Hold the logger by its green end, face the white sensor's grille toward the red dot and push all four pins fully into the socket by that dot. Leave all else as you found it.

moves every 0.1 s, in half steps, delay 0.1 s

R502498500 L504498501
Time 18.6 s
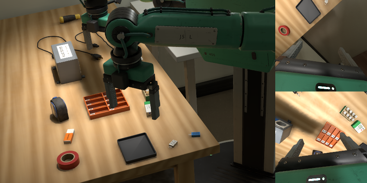C531 R455664598500600501584500445110e439605690 L482649482501600500584499445110e574606482

Re492512497
Re485532495
R504498503e481548495
R504498503500500500460e481550495
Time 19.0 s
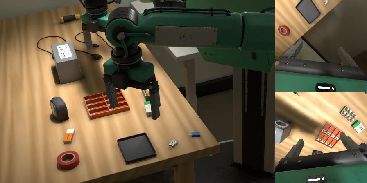C531 R455663598501600501584500445110e438608689 L482649482501600500584499445110e574606482

R507492497491494494460e493544505 L502498502
R512484488482484487460e509522522
R521470473470470485470e514512523
R534456457462454488500e497540506
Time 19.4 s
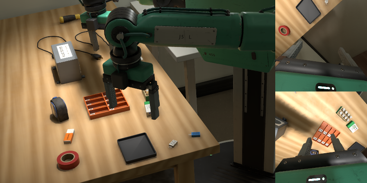C531 R456661596507599492588490453048e437616691 L482649482501600500584499445110e574606482

R540444440456444495500e465590476
R544440430453440502500e443628438
R540444428454444509500e437638402
R541448426455448517500
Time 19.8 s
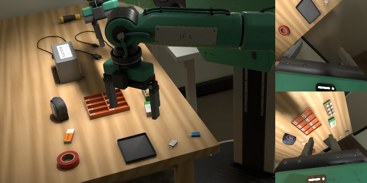C531 R464650583518592466598479496046e432631687 L482649482501600500584499445110e574606482

R541454422459454526500
R542460418464458533500
R541466412469460541500
R538476407476462549500e478508342
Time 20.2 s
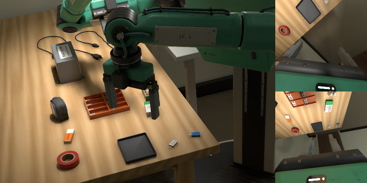C531 R472641567516584447595502532046e421651658 L482649482501600500584499445110e574606482

R536490405483464556500e487480356
R536504407491466563500e493454373
R533520410497466566500e502442389
R533538414504464572500e507438398 L504498501
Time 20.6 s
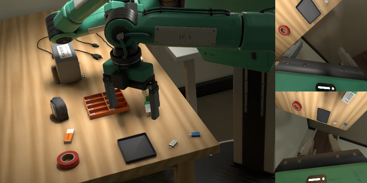C531 R479641546496580441573543553046e418648627 L482649482501600500584499445110e574606482

R529554422510462573500e516438405
R532566430516460576500e522432406
R532576440522458573500e530438408
R533580449527454571500e535448409
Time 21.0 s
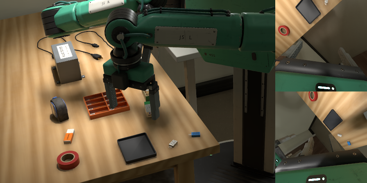C531 R486652531471576442525564572046e421634606 L482649482501600500584499445110e574606482

R536584457529452570500e537472409
R538588464530448566500e545486412
R542590468533446560500
R545590475534444554500
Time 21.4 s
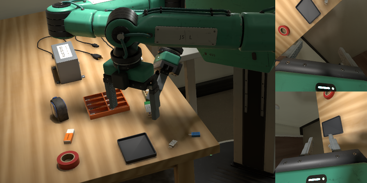C531 R493670522455569444467546583046e430626586 L482649482501600500584499445110e574606482

R546584481531444548500
R545576485528444541500
R538562490525450535500
R527540494518464523500
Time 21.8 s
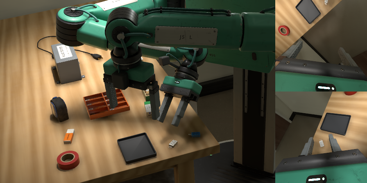C531 R502687517455566440426511567046e439626573 L482649482501600500584499445110e574606482

R518522499510478512500
hold
R504502503502498500500
hold
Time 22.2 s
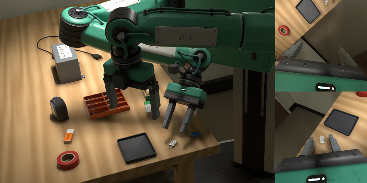C531 R505692517458567438417500556046e442625569 L482649482501600500584499445110e574606482

hold
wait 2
R502496502
hold
hold
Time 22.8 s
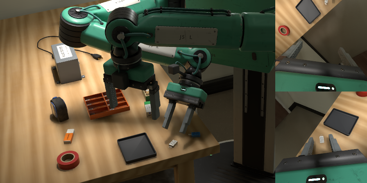C531 R505692517458567439417500556046e442625569 L482649482501600500584499445110e574606482

hold
R499506496500500500486
R496516489
R496524489
R497530491
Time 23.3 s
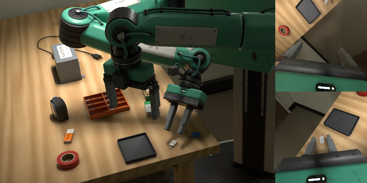C531 R504693516458567439417500556032e442626569 L482649482501600500584499445110e574606482

R499528496498500502500
R500524500
R502514500
R502508500
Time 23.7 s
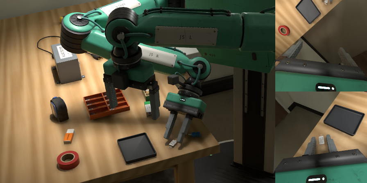C531 R504699515458566438417500556032e442630568 L482649482501600500584499445110e574606482

hold
hold
R502498502500500500468
hold
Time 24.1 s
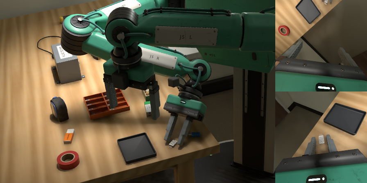C531 R504701515458566438417500556032e442631568 L482649482501600500584499445110e574606482

hold
hold
hold
hold
R500490502 L502498502500500500460
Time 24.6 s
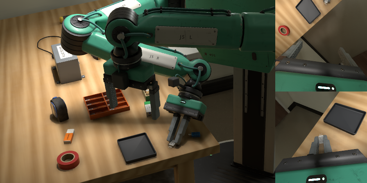C531 R504701515458566438417500556014e442631568 L482649482501600500584499445110e574606482

R499482504503502496500 L502498502500500500460
R498468514506506489500 L502498502500500500460
R494458523512510478500 L502498502500500500479
R488456535522518463500e451476565
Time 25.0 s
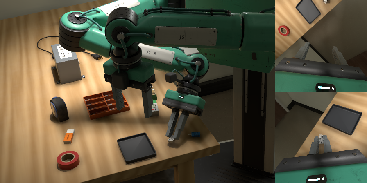C531 R503696516460571442419503559014e441629570 L482649482501600500584499445060e574606482

R485462544529524450500e444486582 L504498503500502500500
R484470550532526442500 L514502512498512498500
R483476554534528441500 L526506527499524496500
R483482556534528441500 L544512552497546491500
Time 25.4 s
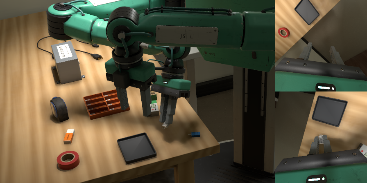C531 R500689525481591464434515573014e430626585 L484650483502600499580498440055e575606482

R481484556534528443500 L559514573496564485500
R481486556534526443500 L562518591495576483500e511500496
R481490556534528443500 L556520603495582481500e499496504
R481494556532528442500 L549522608495582481500e487476516
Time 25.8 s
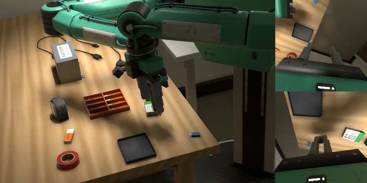C531 R495686537516598488457518589014e421631606 L495653499510599493544489411055e579606479

R481498556532528442500 L542522610497582481500e476470524
R484502550532526442500 L536522615497582481500e463480528
R487508542531524446500 L529524616497584481500e451478538
R491510527523518461500 L521526615495584481500e443470549
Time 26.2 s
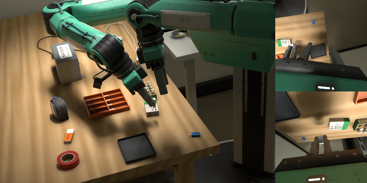C531 R491686548553585503482508598014e417639626 L503658522516597482485485402055e575601483

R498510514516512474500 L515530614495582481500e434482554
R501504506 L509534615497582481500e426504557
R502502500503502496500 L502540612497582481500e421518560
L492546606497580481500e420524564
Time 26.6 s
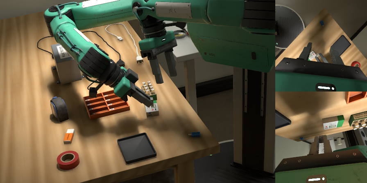C531 R490688550566575507490500599014e417644632 L505665545515594469430488429055e562597494

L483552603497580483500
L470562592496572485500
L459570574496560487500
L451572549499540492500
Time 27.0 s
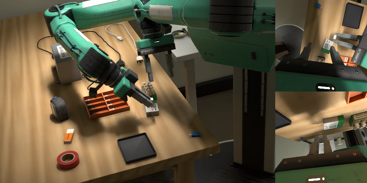C531 R490688550566575506490500600014e417644632 L500677565507592461403498476055e545603509

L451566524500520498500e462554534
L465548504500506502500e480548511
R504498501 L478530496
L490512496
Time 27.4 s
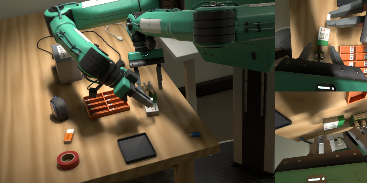C531 R490688550566575506490500600014e417644632 L491689570504591459400500490055e536613517

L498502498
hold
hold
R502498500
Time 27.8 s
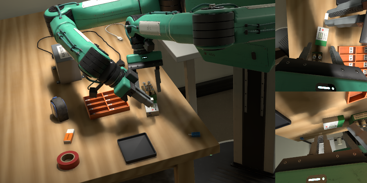C531 R490688550566575506490500600014e417644632 L490691570504591459401500490055e536615517

L502498500
hold
L504496501
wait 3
R503498505500500498500 L502508498
R505500509501500494500 L503518494500502500500
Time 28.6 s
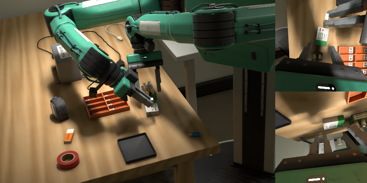C531 R490688550566575506490500600014e417644632 L490690570504591459401500490055e536615517

R508502513502500490500 L503528494
R509502518500500486500 L505532495
R511504520501500484500 L504532499
R509504518503500482500 L502526500
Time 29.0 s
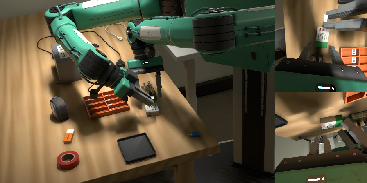C531 R491689553571570507490500600014e417645635 L490696569504591459400500491055e536618516

R508504512502500486500 L502518500
R505504507501498492500 L502510498e498518498
hold
hold
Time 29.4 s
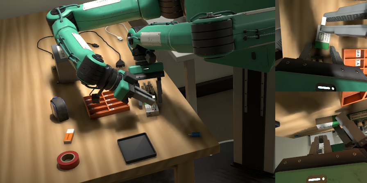C531 R492690556578563508490500599014e418648638 L490700569504591459400500491055e535621516

hold
R502498500 L504498503500500500460
L502498500500500500460
L502498500500500500460
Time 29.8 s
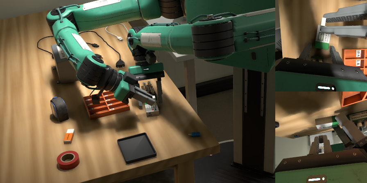C531 R492690556578562508489500599014e418648638 L490700569504591459400500491047e535621516

L502498500500500500490
L504498501500502500490
L502498500500500500490
L502498500
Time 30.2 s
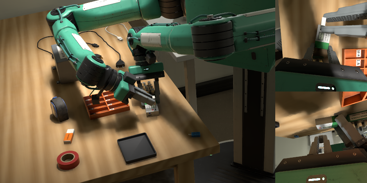C531 R492690556578562508489500599014e418648638 L490700569504591459400500491039e535622516

L502498500500500500500
hold
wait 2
R504504503500504502500
R504508503501506504500
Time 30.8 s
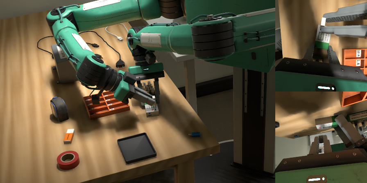C531 R492690556578562508489500599014e418648638 L490700568504591459400500491039e535622516

R504510503e500496502
R502508500500500502500e500498498
R502508500e500500498
R502506500
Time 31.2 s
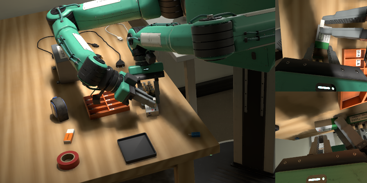C531 R492692556577564507492499600014e418647639 L490700568504591459400500491039e535621516

hold
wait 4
R504498501
hold
hold
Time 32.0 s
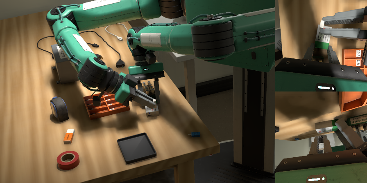C531 R492693556577564507492499600014e418648639 L490700568504591459400500491039e535621516

hold
R504500501
hold
R502502500
R502502500
R502502500
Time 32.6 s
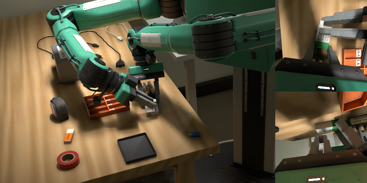C531 R493693556577564507492499600014e418648639 L490700568504591459400500491039e535621516

R502502500
R502502500
hold
hold
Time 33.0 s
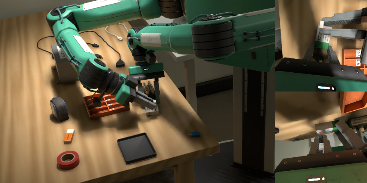C531 R493694556577564507492499600014e418648639 L490700568504591459400500491039e535621516

hold
R502502500
R504506501
R502508500
R502510500
R502510500
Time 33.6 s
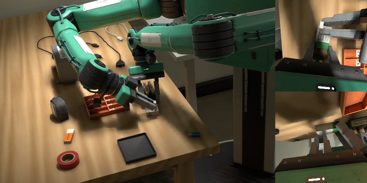C531 R493695556577564507492500600014e418648639 L490700568504591459400500491039e535621516

R502508500
hold
hold
R504502501
R504498501
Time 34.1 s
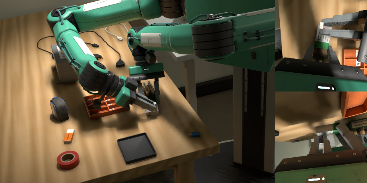C531 R493696556577563507492499600014e418649639 L490700568504591459400500491039e535621516

hold
hold
R504498501500500500518 L504498503502500500516
hold
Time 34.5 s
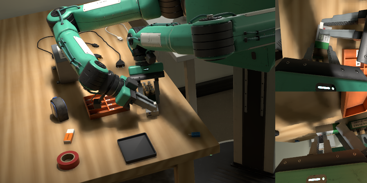C531 R493696556577564507492499600014e418649639 L490700568504591459400500491039e535621516

R502498500 L502498500500500500500
hold
R500496500
R498492500
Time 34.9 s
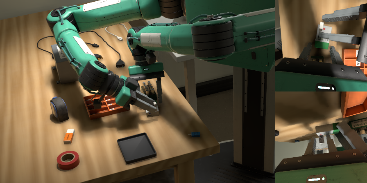C531 R493696556577564507492499600032e418649639 L490700569504591460400500491055e535621516

R490480500 L502492500
R476462500 L504482503
R464438498 L504460503
R458420497e496466510 L504434503502500500500
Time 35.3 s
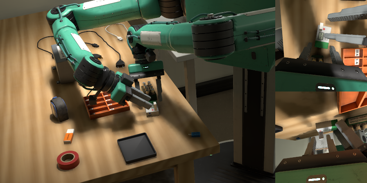C531 R489690556577564507492499600032e418647640 L490698569504591460400500491055e535621516

R462420498 L502420502506500501500
R476436500 L502424500508500501500
R488460500 L502444500508500501500e512474488
R494480499 L502472500
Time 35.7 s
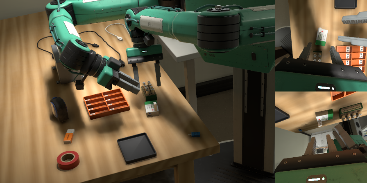C531 R481676555577564507492499600032e417642642 L490683569503593463400500491055e538615513

L502492500
hold
hold
hold
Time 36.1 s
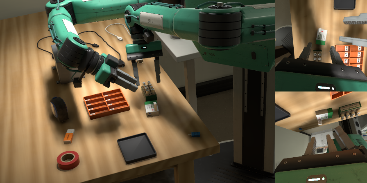C531 R481675555577564507492499600032e417640642 L490681569503593465400500491055e539613513

hold
hold
hold
hold
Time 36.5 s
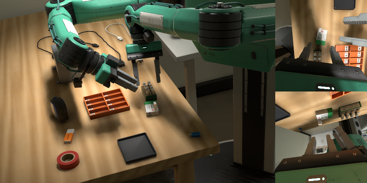C531 R481675555577564507492499600032e417640642 L490681569503593465400500491055e539613513

hold
hold
hold
hold
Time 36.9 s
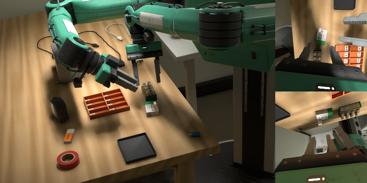C531 R481675555577564507492499600032e417640642 L490681569503593465400500491055e539613513

done
